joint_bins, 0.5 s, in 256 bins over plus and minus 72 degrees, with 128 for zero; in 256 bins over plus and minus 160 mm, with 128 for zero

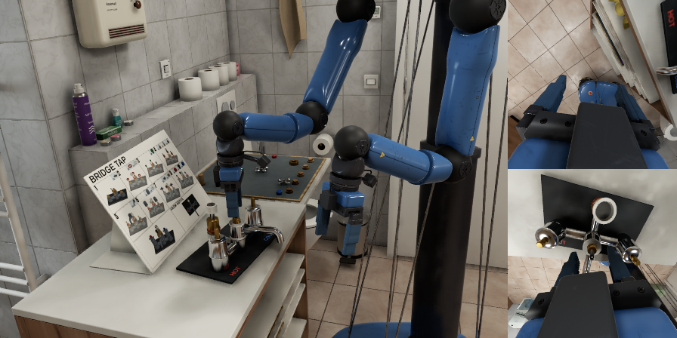R joints -17 31 75 0 -106 49, 591 -55 1037, 1 0 -100, -52 -86 -1, 54. L joints 0 1 117 0 -106 0, 464 215 1032, 20 0 -98, 0 -100 0, 94. Torso joints 836. Base. Camera 1003 980 1564, -39 -85 -36, -90 44 -7

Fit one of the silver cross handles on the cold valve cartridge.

142 108 166 125 122 126 196 128 128 128 128 128 128 255 128 128 128 128
